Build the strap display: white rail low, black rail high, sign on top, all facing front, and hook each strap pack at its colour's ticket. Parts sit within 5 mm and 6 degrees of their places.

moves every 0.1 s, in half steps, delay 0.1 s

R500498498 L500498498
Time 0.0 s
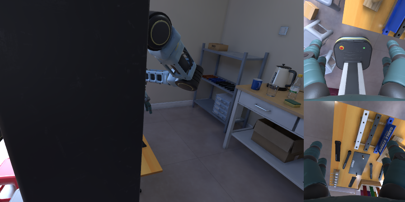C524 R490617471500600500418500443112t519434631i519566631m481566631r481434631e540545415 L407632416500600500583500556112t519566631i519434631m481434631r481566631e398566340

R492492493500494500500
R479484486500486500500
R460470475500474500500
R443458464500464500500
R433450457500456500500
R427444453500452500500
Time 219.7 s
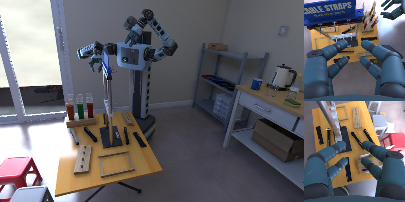C524 R395595595507571430401498488039t519472632i519527631m481527631r481473631e339581685 L462536568446584489479500598022t519519631i519481631m481480631r481519630e537544604

R482584477501514514500
R468588504497512508500i500503500
R453588535492508503500
R435586563486502495500
R420584580483496491500
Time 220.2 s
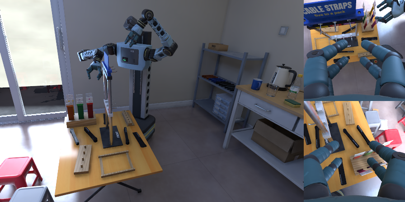C524 R388611596499569428400493495053t519465631i519534631m481534631r481466631e338587692 L462536568446584489480500598022t519519631i519481631m481480631r481519630e537544604

R408584579479490488500
R399584571477486488500
R392586550475482490500
R389588534475478490500
R396590518473476492500
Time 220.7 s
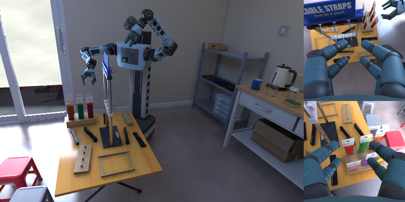C524 R370628607511557419401499486053t519465631i519534631m481534631r481466631e335582722 L462536568446584489480500598022t519519631i519481631m481480631r481519630e537544604

R411588509471478492500
R432574503472484494500
R452562502474488494500
R469568506472490494500
R485584513467488492500e501532460
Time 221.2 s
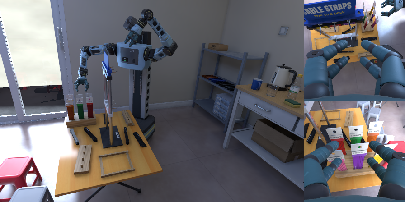C524 R357642608523542412403500474053t519465631i519534631m481534631r481466631e335582723 L462536568446584489479500598022t519519631i519481631m481480631r481519630e537544604

R506602525461486489500e509560459
R524610534455488487500e518580451
R543614541453490486500
R557612544451492484500
R561600543457494485500
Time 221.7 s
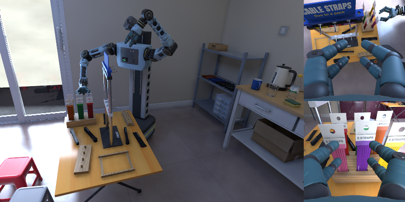C524 R360660612533517407406500467053t519465631i519534631m481534631r481466631e337592716 L462536568446584489479500598022t519519631i519481631m481480631r481519630e537544604

R555582538463496487500
R540554527
hold
hold
R504502504498500500500
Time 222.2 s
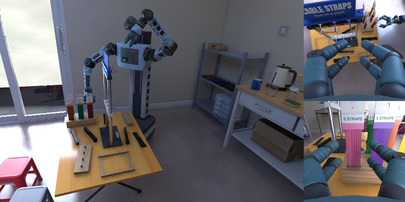C524 R368672618536497407407500464053t519465631i519534631m481534631r481466631e346609709 L462536568446584489479500598022t519519631i519481631m481480631r481519630e537544604

R502500502
hold
hold
R507496484502500500500
R514496467504500500500
R522494449
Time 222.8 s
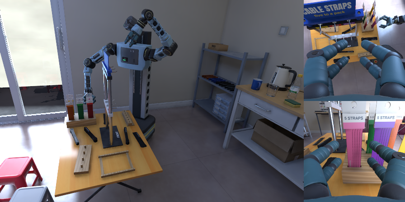C524 R369673617536497407407500464053t519465631i519534631m481534631r481466631e346609708 L462536568446584489479500598022t519519631i519481631m481480631r481519630e537544604

R524494442
R522494441502500502500
R522496445
R517498461
R510498477
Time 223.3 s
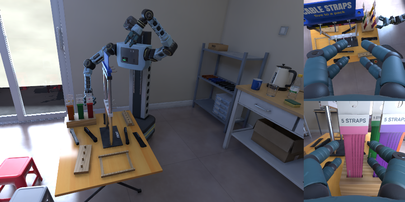C524 R373672607536498407407500464053t519465631i519534631m481534631r481466631e348611702 L462536568446584489479500598022t519519631i519481631m481480631r481519630e537544604

hold
hold
hold
hold
Rt500512500i500488500m500488500r500512500
hold
